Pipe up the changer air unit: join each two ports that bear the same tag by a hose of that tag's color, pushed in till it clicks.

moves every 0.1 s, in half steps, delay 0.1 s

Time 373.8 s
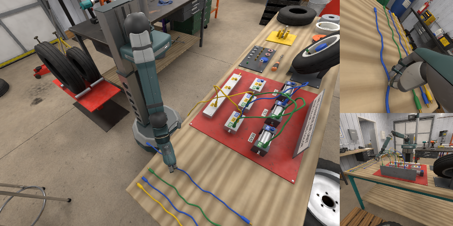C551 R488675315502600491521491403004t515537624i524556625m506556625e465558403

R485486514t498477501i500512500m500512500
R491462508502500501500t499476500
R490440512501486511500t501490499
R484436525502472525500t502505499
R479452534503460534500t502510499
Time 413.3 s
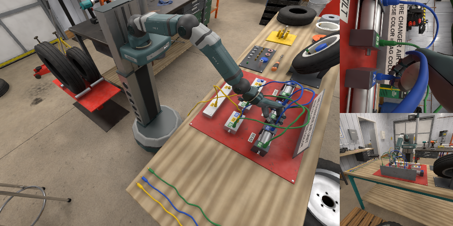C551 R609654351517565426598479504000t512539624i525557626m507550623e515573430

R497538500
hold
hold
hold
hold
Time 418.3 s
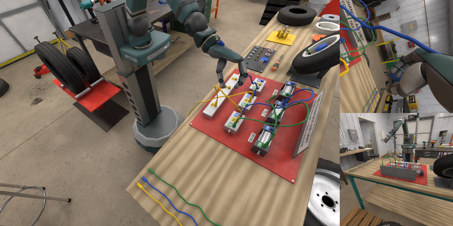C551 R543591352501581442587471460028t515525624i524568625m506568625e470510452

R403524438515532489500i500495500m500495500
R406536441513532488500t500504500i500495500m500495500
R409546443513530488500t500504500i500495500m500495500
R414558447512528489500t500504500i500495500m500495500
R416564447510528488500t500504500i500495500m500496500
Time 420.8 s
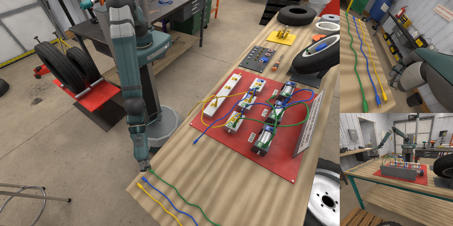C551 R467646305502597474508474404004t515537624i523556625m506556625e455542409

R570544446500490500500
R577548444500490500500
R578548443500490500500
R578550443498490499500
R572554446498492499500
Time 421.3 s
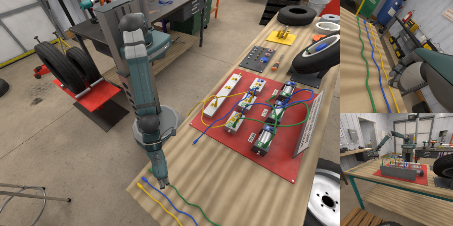C551 R484657291504597475516475404004t515537624i523556625m506556625e462561401

R552558463497494500500
R531556479497496500500
R513548490
R504540498
R502528501
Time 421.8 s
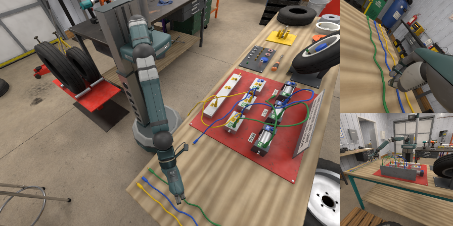C551 R496671283505597475521475406004t515537624i523556625m506556625e467586398

R499516502
R485506514500502500500
R469506526500504500500
R449504541500506500500
R435504555502508501500t499496502
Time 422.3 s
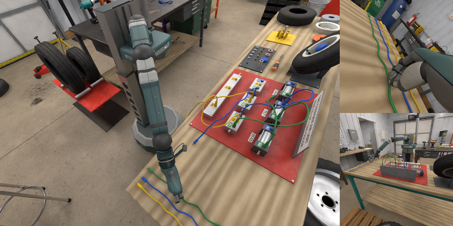C551 R493675285505596474520474406001t516541623i523556625m506556625e466584398

R430504561502508501500t499495502
R430504561502508501500t499494502
R433504556503508500500t499493502
R441504550503508500500t498492502
R453504539503506500500t498491502
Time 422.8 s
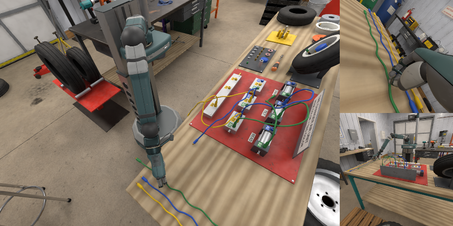C551 R477674299504596474513473404000t516541624i523556625m506556625e460567399

R468500528502504501500t498485502i500506501m500506500
R481480516t498477501i500511500m500512500
R489456509503500503500t498477500
R490438512504488517500t500489499
R487436521507476532500t501502499
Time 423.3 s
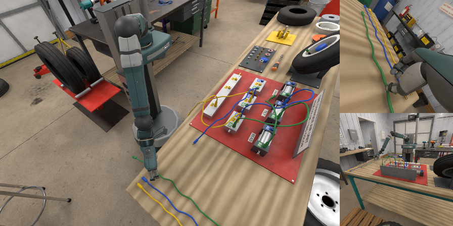C551 R470670306502597475510475404029t514521625i523565625m506566625e456558402

R484456528509466542500t501507500
R481478531511460546500t501507500
R480490533512456547500
R479490534513456546500
R479490534512454544500
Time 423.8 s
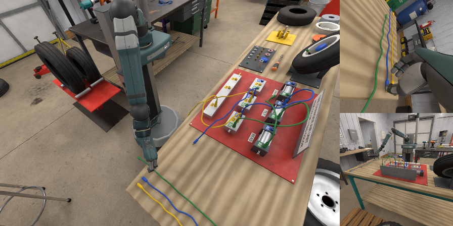C551 R464660313474594478546492411027t515525624i523567625m506568625e456546407

R479490534512452544500
R477490536513452543500
R477490536513452540500
R476492537513450540500
R474492536514448539500
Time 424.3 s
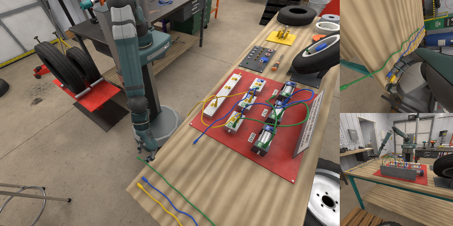C551 R458657322450581471576525440027t515526624i523567625m506568625e455540411

R473490538514448536500
R473490538514448536500
R470498538514446533500
R470508535514448530500
R475538529513456525500
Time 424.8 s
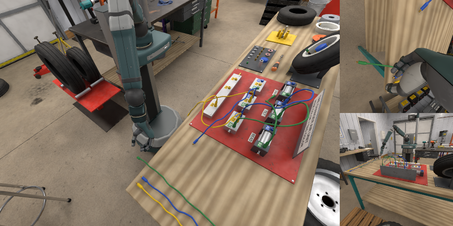C551 R451655331443568453581556484027t515526624i523567625m506568625e453534415

R482566521510468516500
R491580511505482510500
R497574503
R500558500
R501538498500500500500
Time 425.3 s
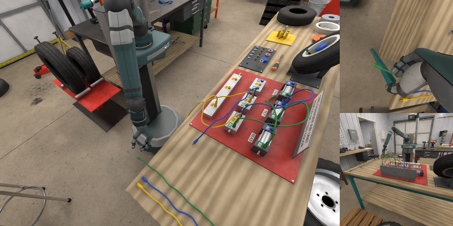C551 R447670336447564444574567508027t515526624i523567625m506568625e452542409

R502520501
hold
hold
hold
R500512500500502500500
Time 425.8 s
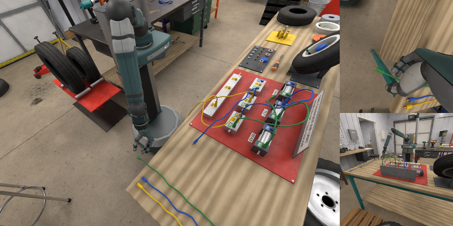C551 R447675336447564444574567508027t515526624i523567625m506568625e453546407

R499528502498504499500
R497544503498504499500
R497552503500504497500
R497552497500506497500
R495544490
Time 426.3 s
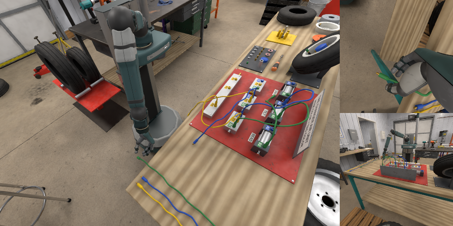C551 R447685336446564445575566505027t515526624i523567625m506568625e453552404

R493530484498504499500
R491516479
R493508481
R496506486500500500500
hold
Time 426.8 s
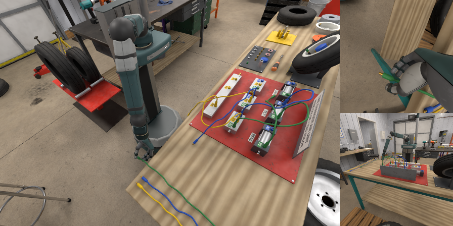C551 R445691331445564446575566502027t515526624i523567625m506568625e452560401

hold
R500498500
Rt500505500i500496500m500495500
hold
Rm500495500
Rt500504500i500496500m500495500
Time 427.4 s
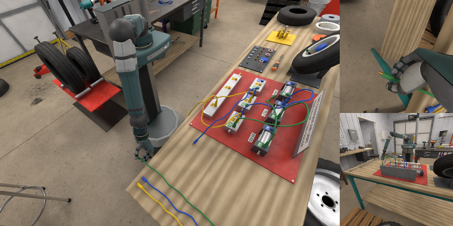C551 R445691331445564446575566502019t515530624i523564625m506564625e451561400

Rt500504500m500495500
Rt500504500i500496500m500495500
Rt500505500i500496500m500494500
Rt500504500i500496500m500495500
Rt499500500i500501500m500494500
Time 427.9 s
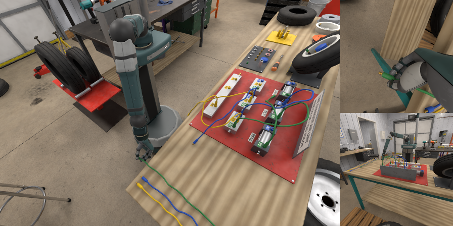C551 R445691331445564446575566502008t515535625i524559625m506556626e451561400

Ri500501500m500494500
Rt500500499m500494499
Rm500493499
Rt501507498i500498499m500497498
Rt501511498i500496499m500497498
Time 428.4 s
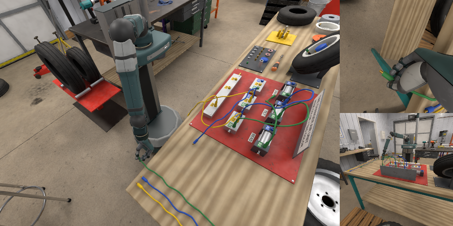C551 R445691331445564446575566502008t515532625i524560625m507550626e451561400

hold
Rt501510497m499496497
Rt501511497i499495499m499494497
Rt501513496i499494498m499493496
hold
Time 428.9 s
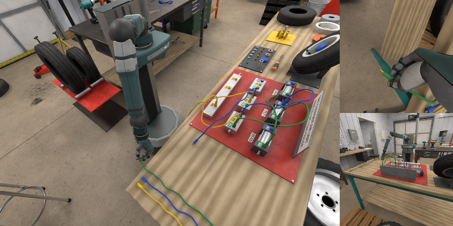C551 R445691331445564446575566502005t515536624i524559625m507552626e451561400

hold
Rt501510497i499496499m499495497
Rt501502499i499501500m500503499
Rt500493500i500507500m500512500
Rt500490500i500508500m500515500
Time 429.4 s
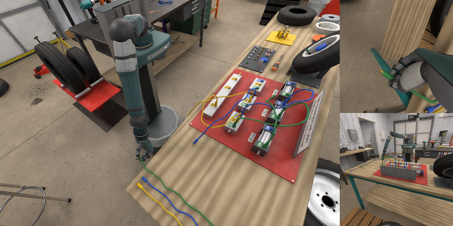C551 R445691331445564446575566502006t515536624i524560626m507554625e451561400

Rt500489500i500508500m500513500
Rt500494500i500504500m500506500
Rt500498500
hold
hold
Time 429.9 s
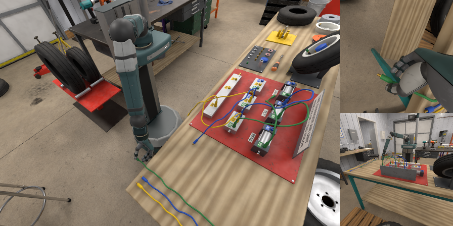C551 R445691331445564446575566502028t515525624i524568625m507568625e451561400

hold
R502496501
R505490507
R508482512500498500500
R511474518
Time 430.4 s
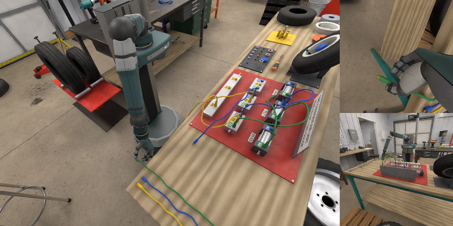C551 R445690332445564446575566503028t515525624i524568625m507568625e452560401

R514470517500496500500
R514472517
R511478515
R508482509500498500500
R503490505
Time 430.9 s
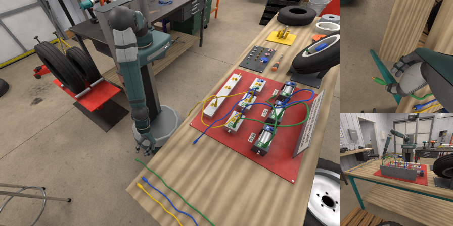C551 R449683336447564445575566504028t515525624i524568625m507568625e453552404

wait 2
R500500500
hold
R497506497
R490518494497502500500
R481532489497504500500
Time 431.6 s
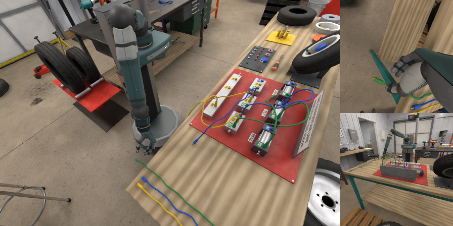C551 R449682336447564445575566505028t515525624i524568625m507568625e454551404

R475542484496504499500
R475538476497504500500
R482526474497504500500
R490512475
R494506482
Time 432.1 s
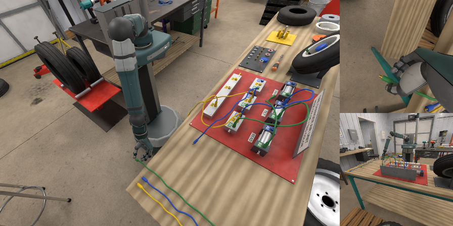C551 R443691332445563445575566500028t515525624i524568625m507568626e451561400

R496504489
hold
hold
Rt500506500i500495500m500494500
hold
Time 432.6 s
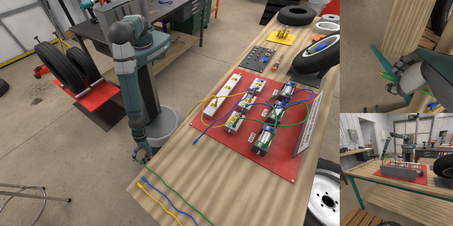C551 R442692329445562445575566500027t515525624i524568625m507568626e450563400

Ri500495500m500494500
Rt500504500i500495500m500494500
Rt500504500i500495500m500494500
Rt500504500i500495500m500494500
Rt500504500i500495500m500494500
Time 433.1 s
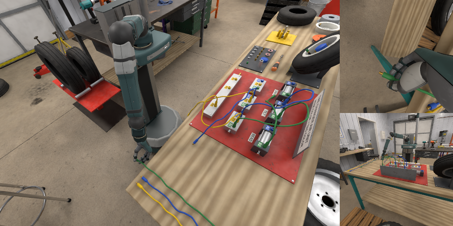C551 R442692329445562445575566500010t515533624i524560625m507558626e450563400

Rt500500499i500498500m500494500
Rt500504499i499497499m499498499
Rt501511497i499494498m499495497
Rt502518495i498492497m499493496
Rt502518494i498491497
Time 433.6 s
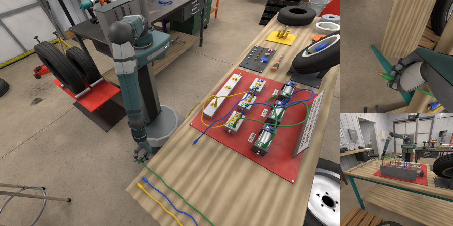C551 R442692329445562445575566500005t515535624i524557626m506553625e450563400

hold
hold
hold
hold
R499474502t503523491i498488495m499490495
R497446503t503526490i498486495m499489494
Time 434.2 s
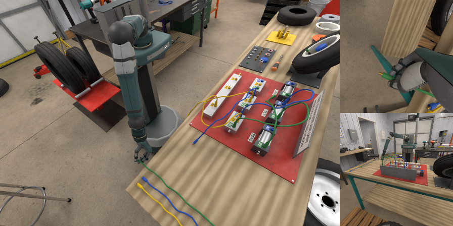C551 R442692329445562445575566500004t514536624i524557626m506553625e450563400

R496416502500502500500
R496400502t504526489m499489494
R495390503t504526489m499488494
R495388506i496486495
R495388506498502499500
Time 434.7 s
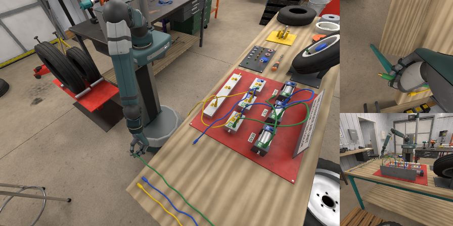C551 R442671330444562445575566499003t514536624i525556626m506553625e450546407

R495390509496502499500
R497390513494504498500
R498392517494504498500t504528488i496486494m497487493
R500392521491504498500
R500394524487504497500
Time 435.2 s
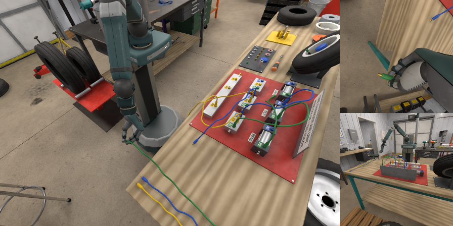C551 R441641333444561444576565495003t514536624i525556626m506552625e449526422

R502394528485506495500
R504394532484506494500
R505396534481506494500
R505396534481506494500
R504396535482506493500
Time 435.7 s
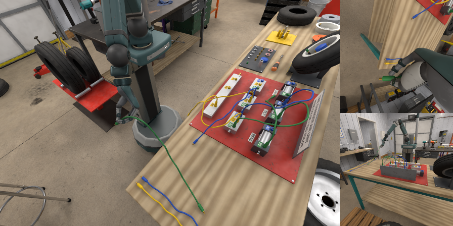C551 R442613340443555438578561482000t511541623i525557626m503546622e449510444

R506396536482506493500
R506398536482506493500t506519492i496485494m503495498
R507398535482506493500t505512496i497489496m503499500
R505396534481506492500t505509497i498491497m502499500
R505398534481506492500t504511497i498490497m500497499
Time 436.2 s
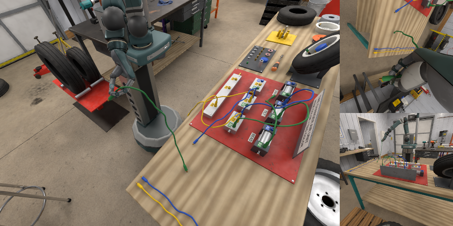C551 R444585350443548433580551469000t513541623i525558626m506548623e449502470

R504404532482504493500t504514495i497488496m500496498
R504416530485504493500t504516494i496487495m500495497
R503436521490502494500t504519492i496485494m499493496
R502456513493502496500t504521491i496484494m499492496
R500478506t505524489i496483493m499491495
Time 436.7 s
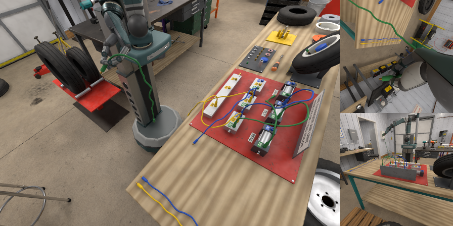C551 R446562358443541429582541459000t513541623i525558627m506548624e448502490

hold
hold
hold
hold
hold
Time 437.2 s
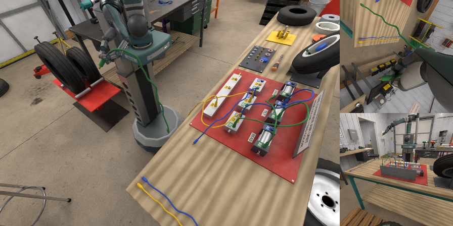C551 R446559358443541428582540458000t514541623i526558626m508548624e448502492

hold
hold
hold
hold
hold
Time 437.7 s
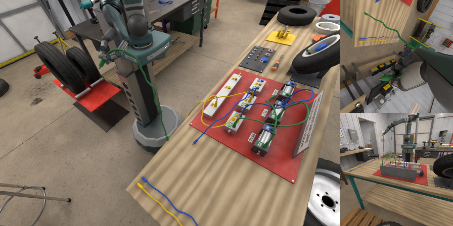C551 R446559358443541428582540458000t514541623i526558626m508548624e448502492

hold
hold
hold
hold
hold
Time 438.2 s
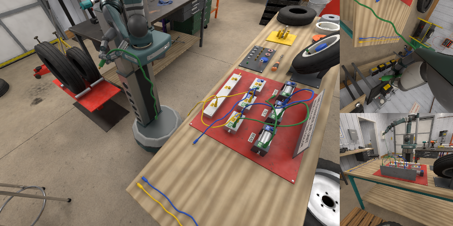C551 R446559358443541428582540458000t514541623i526558626m508548624e448502492

hold
hold
R509500508514496502500
R520498520529492506500
R540498545539482510500
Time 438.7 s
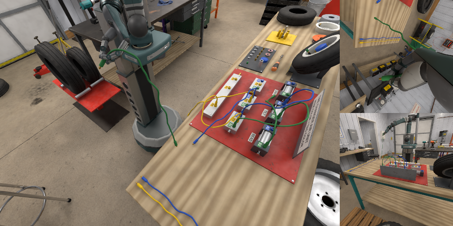C551 R446559359444543429582542460000t514541623i526558626m508548624e448502491

R558500568545474515500
R568502584547466516500
R571504587544464516500
R573504587541460517500
R575504588540458518500
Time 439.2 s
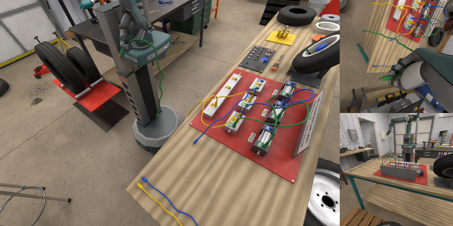C551 R460560376453561437579561500000t514541623i526558626m508548624e446503493

R574504589537456518500
R574506589533454517500
R575506588531452516500
R575504588530450518500
R575506591527448518500
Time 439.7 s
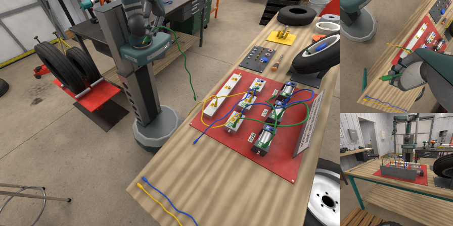C551 R478562399467574441559565548000t514541623i526558626m508548624e443503494

R574506592523444517500
R570506594517442514500
R567506594514442512500
R565508593511440512500
R562508590509438511500
